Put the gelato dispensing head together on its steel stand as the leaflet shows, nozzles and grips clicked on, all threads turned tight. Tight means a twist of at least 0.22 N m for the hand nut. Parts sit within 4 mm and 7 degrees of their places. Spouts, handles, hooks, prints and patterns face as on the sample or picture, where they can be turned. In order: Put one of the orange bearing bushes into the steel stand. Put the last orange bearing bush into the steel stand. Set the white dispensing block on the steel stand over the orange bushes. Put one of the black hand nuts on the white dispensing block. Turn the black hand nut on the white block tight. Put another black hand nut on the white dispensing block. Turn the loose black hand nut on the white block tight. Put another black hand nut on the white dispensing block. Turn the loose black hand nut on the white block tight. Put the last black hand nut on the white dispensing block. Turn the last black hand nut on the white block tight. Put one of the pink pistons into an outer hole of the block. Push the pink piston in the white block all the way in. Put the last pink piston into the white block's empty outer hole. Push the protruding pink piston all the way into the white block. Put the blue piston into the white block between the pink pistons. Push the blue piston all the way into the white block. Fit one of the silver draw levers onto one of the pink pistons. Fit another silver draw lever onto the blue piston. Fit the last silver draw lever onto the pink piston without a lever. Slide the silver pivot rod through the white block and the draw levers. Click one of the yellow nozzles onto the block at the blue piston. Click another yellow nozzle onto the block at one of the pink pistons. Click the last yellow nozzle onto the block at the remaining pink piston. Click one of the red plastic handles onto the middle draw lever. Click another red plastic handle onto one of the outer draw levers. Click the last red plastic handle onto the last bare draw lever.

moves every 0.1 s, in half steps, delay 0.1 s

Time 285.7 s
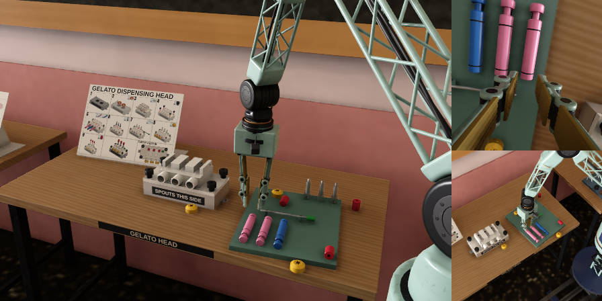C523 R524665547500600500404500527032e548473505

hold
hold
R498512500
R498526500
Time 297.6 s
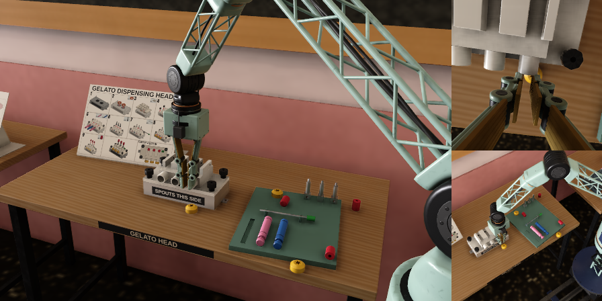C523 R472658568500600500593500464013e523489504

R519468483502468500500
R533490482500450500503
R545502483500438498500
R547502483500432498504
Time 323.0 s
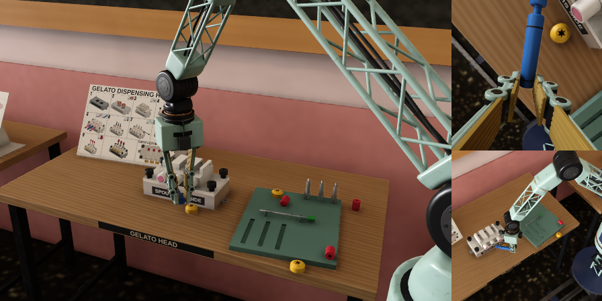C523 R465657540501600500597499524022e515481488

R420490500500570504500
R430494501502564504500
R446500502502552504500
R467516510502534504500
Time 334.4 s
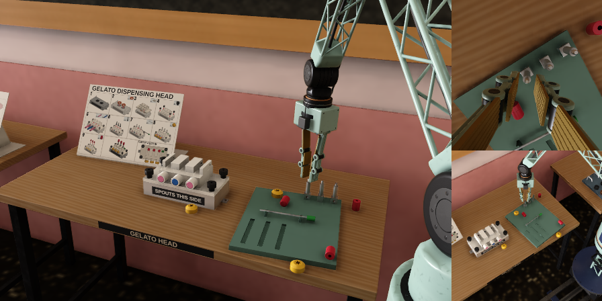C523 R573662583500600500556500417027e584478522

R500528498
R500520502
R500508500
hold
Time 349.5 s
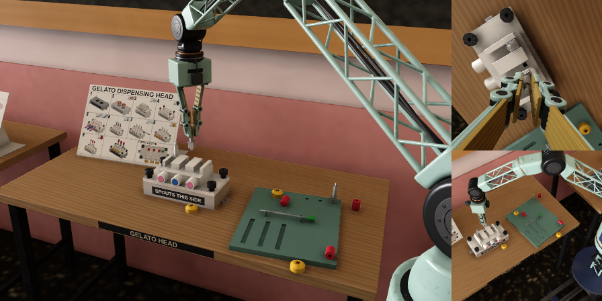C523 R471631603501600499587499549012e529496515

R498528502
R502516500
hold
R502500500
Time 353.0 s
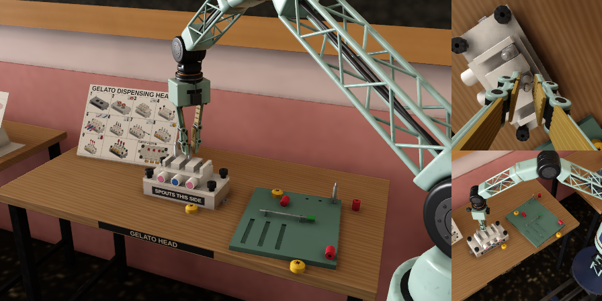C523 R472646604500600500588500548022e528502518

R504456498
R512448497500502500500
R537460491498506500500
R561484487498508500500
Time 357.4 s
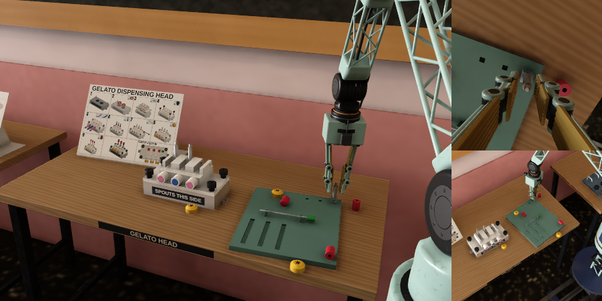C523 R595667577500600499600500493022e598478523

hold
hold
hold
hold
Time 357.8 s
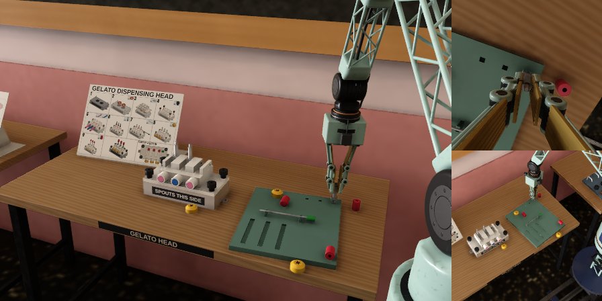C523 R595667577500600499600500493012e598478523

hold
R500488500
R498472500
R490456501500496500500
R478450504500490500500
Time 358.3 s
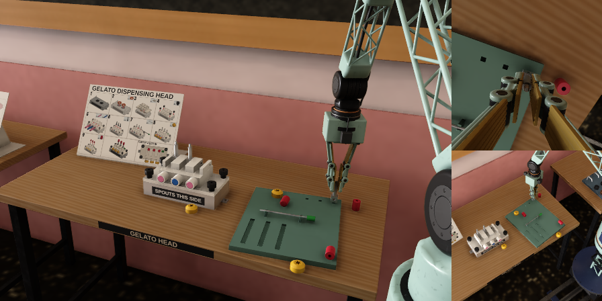C523 R595665577500600499600500493012e598476522

R451456510500482500500
R423468516500472500500
R400472521500464500500
R388470522500458500500
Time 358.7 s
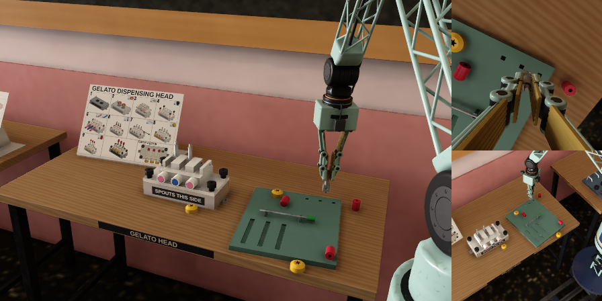C523 R582655579501600500599500510012e588471516

R386468522500458502500
R386470522500458502500
R386470522500458504500
R384470523502458504500
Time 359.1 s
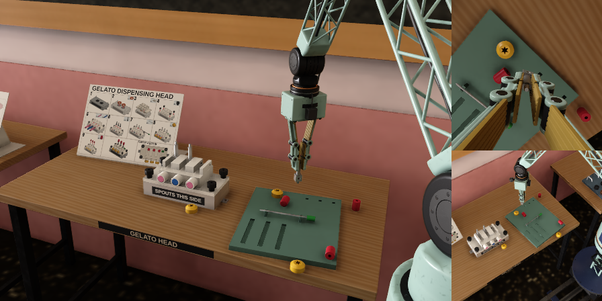C523 R558648584502600499591498541012e573471513

R386468524502458504500
R386468522502458504500
R386470522500458504500
R386470524500458504500
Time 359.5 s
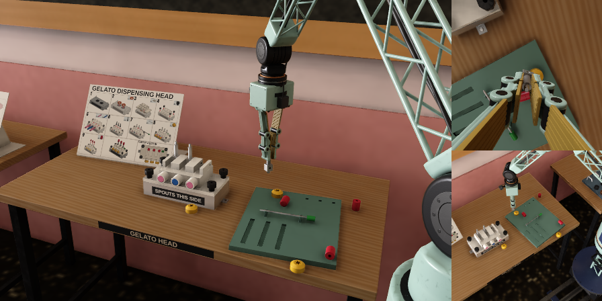C523 R533641588502600499574499568012e560474511

R386470524500458504500
R386470522502458504500
R386470524502458504500
R390470522502460502500
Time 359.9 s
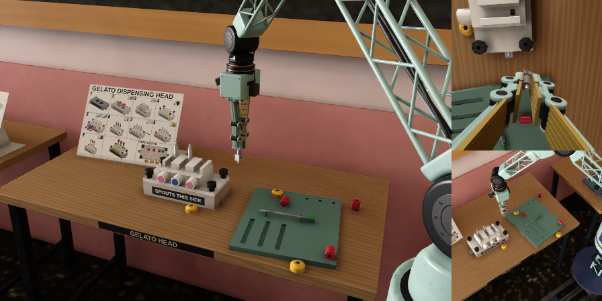C523 R508635593502600499548500588012e547479511

R398474520502464502500
R412480517502468504500
R439502515502476504500
R463520509502486504500
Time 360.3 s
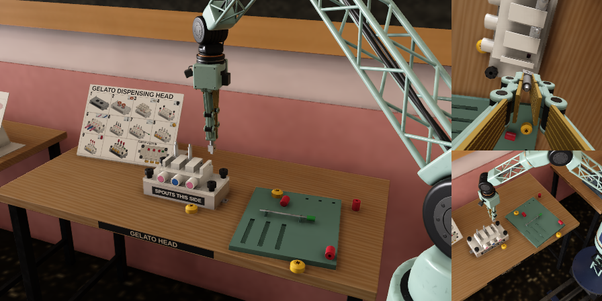C523 R487630597502600499524500597012e537486511

R484532503
R498528500
R504516500
hold
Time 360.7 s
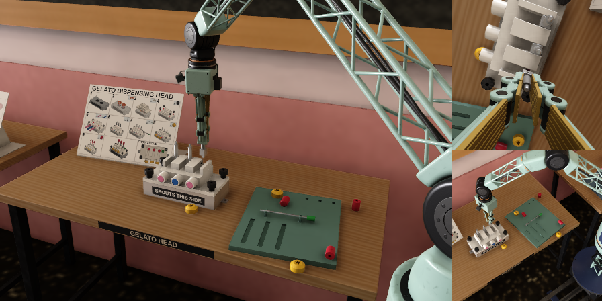C523 R484636598501600500520500598012e536488513

hold
hold
hold
R500504502
R500508504
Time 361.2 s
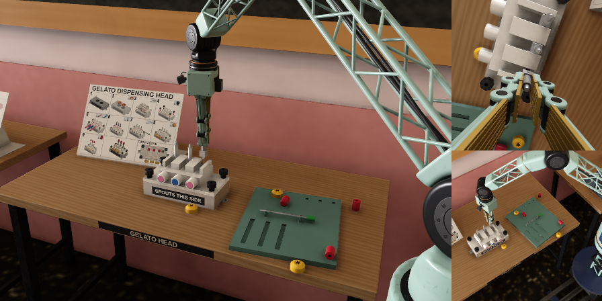C523 R484636598501600500520500598012e536488513

R500512504500500498500
R502512500
R500512500
R500510500
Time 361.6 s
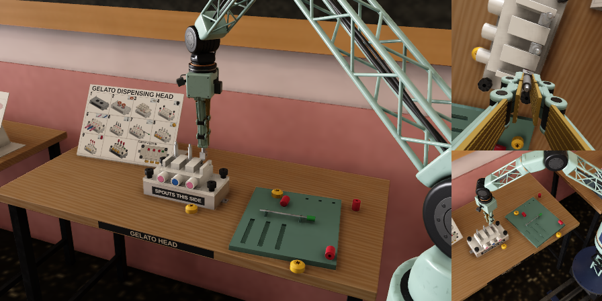C523 R484638599502600500520500598012e535491514

R500508500
R502508500
R500510500
R500510500
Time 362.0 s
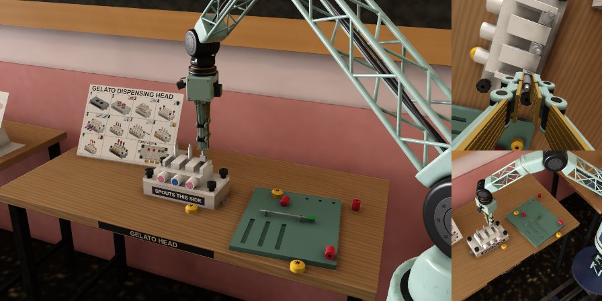C523 R484641599502600500520500598012e535492515

R500510500
R500508500
R500510500
R500510500
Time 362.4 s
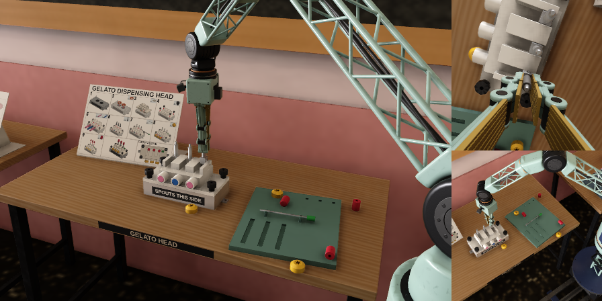C523 R484643599502600500520500598012e534493515

R500510500
R500512500
R500512500
R500510500
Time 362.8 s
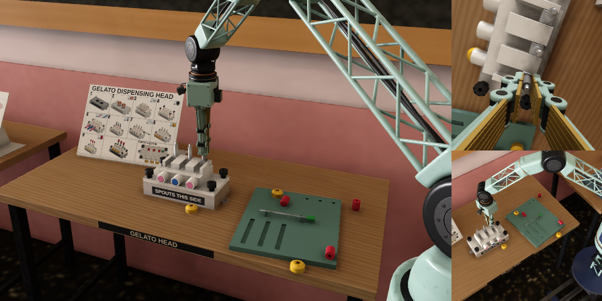C523 R484646599501600500520500598012e534494516

hold
R500502500
hold
hold
R500500500
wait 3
R500500500500500500510
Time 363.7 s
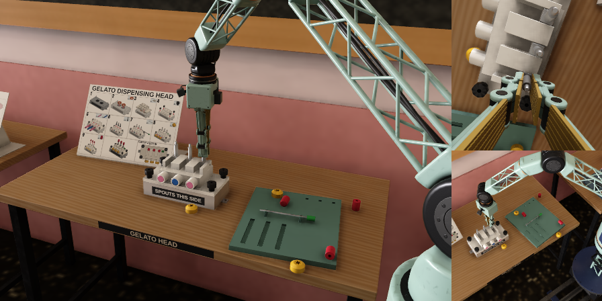C523 R484646599502600500520500598012e534494516

R500500500500500500509
hold
hold
R500496500
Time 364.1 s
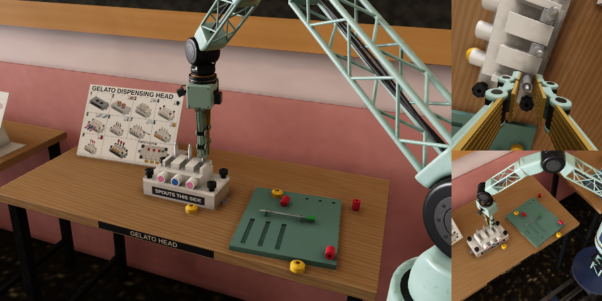C523 R484646599502600500520500598022e534494516

R500484500
R500470498
R504454496
R517454489
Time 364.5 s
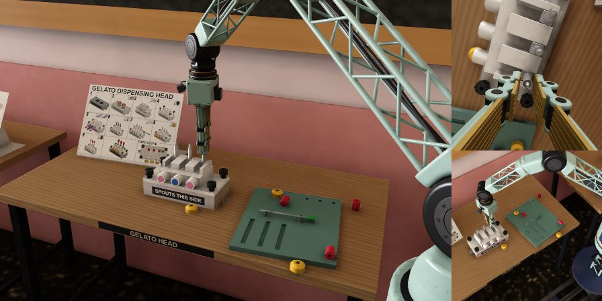C523 R484640598501600500520500598022e535491514

R538474477
R561502460498502500500
R582516450
R597520439498502500503
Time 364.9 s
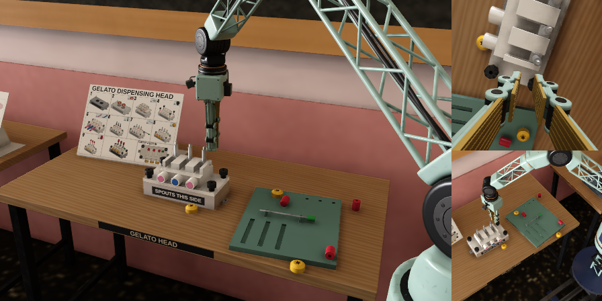C523 R497639591501600500521500598022e542481510

R601522435498502500500
R603524436498502500500
R603524436498504498500
R603524436
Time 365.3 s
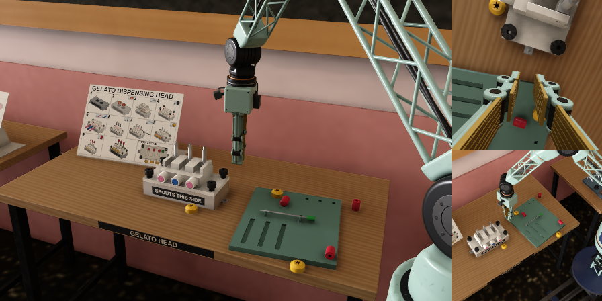C523 R519644577500600501523499597025e554471505

R601526437496502498500
R601526437496502498503
R601524435
R601524433496502496500
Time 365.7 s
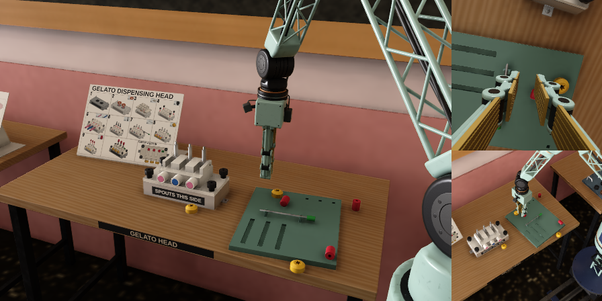C523 R541650563499600501524499597027e565465503

R601524437496504498500
R601524439
R597524441498502496500
R582528448498502496503
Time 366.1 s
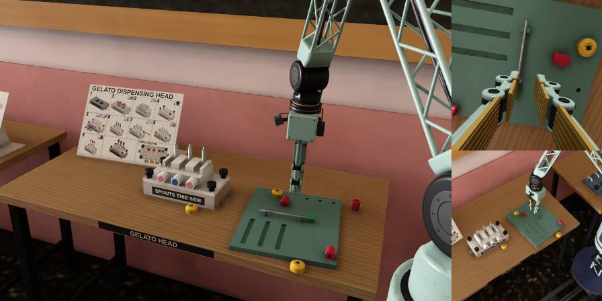C523 R563655549499600501526499597028e576462503

R557534462
R534540478
R513540493
R502530498
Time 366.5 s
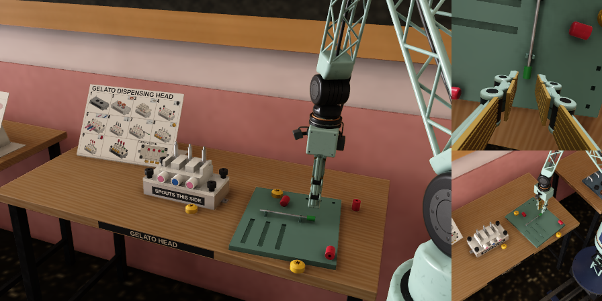C523 R571663544499600501526500596031e580465509

hold
R500502500
hold
hold
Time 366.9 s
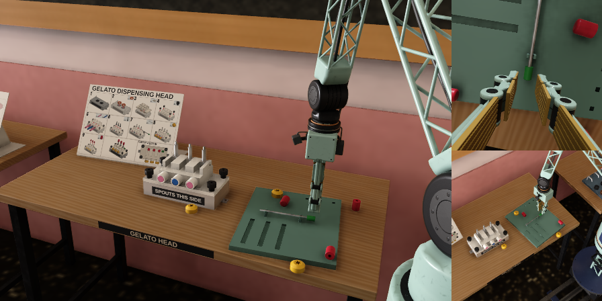C523 R571664544500600500526500596031e579467510

R502512500
R504526502
R504542502
R502546500
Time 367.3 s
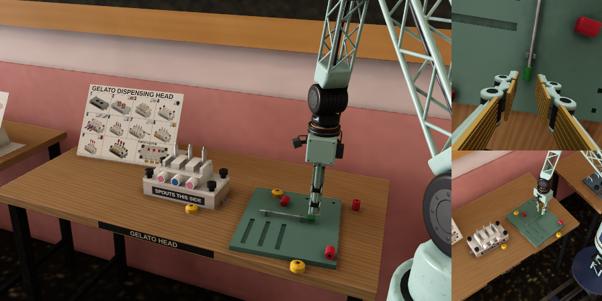C523 R572669544500600500526500596031e578471514

R502540500
R500526500
R500510500
hold
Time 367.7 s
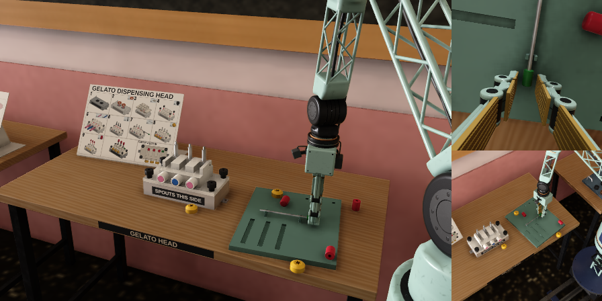C523 R572676544500600500526500596031e577476519

R500500500
R500500500500502500478
hold
hold
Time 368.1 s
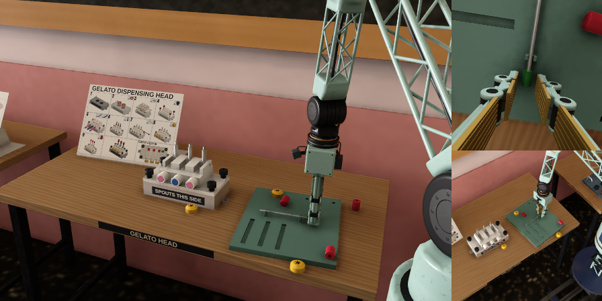C523 R572676544500600500527500596021e577476519

hold
hold
hold
R500500500500500500494
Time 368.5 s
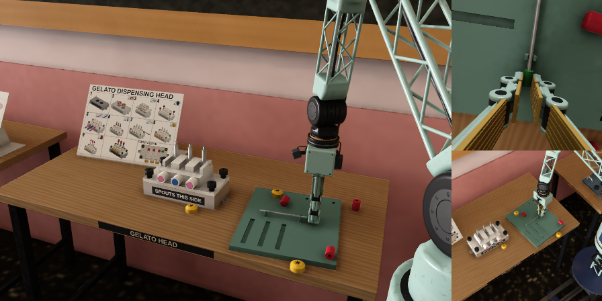C523 R572676544500600500527500596014e577476519

hold
hold
R500490500
R498476500
R494462506
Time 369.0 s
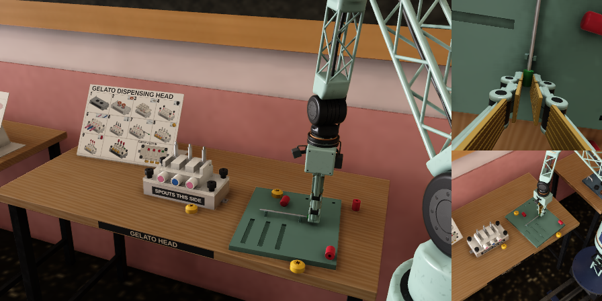C523 R572673544500600500527500596014e578474517

R485456515
R468458532498502500500
R448462548498504500500
R433464561500506500500
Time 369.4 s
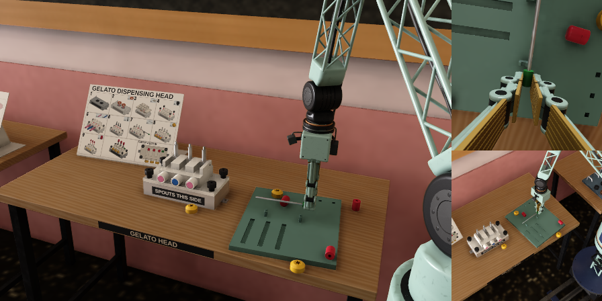C523 R565664550501600499529500596014e575469511

R425460567502506500500
R423458568502506502500
R425460571502506502500
R429462569502506502500
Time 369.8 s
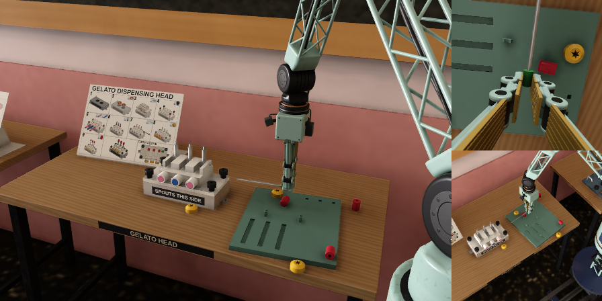C523 R551656563502600499533501594014e569469509

R433466561502506502500
R444482548504504504500
R457500535504504504500
R470522522
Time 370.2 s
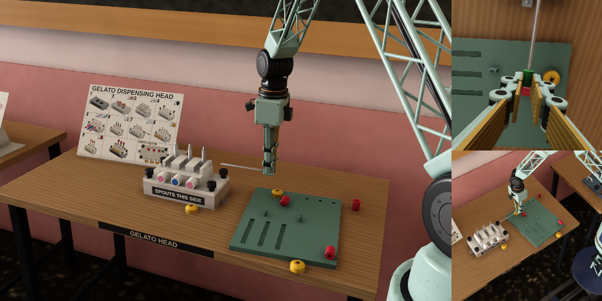C523 R537651576501600499537500593014e562472510

R475534514502500502500
R477530510
R479512508
R488502503
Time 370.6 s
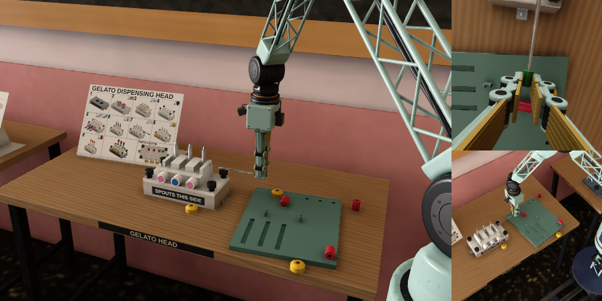C523 R532656579501600499537500593014e559477514

hold
hold
hold
hold
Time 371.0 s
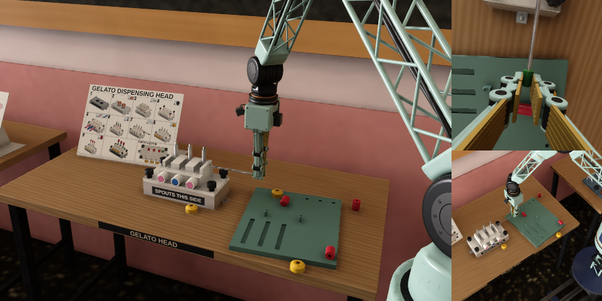C523 R531656579500600500537500593014e558477514

hold
R498498502
R496498506
R493498508500502500500
R491500507
